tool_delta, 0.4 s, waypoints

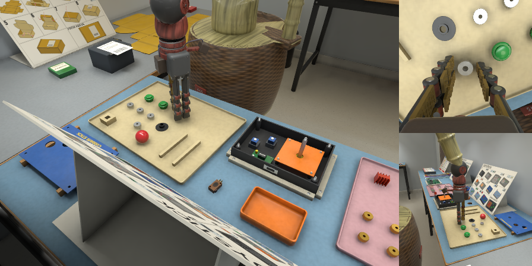R -68 428 590, 0 100 -1, -44 0 90, 37. Camera 457, -1 66 75, 100 1 0

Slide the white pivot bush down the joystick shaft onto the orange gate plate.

R500499500500500500481
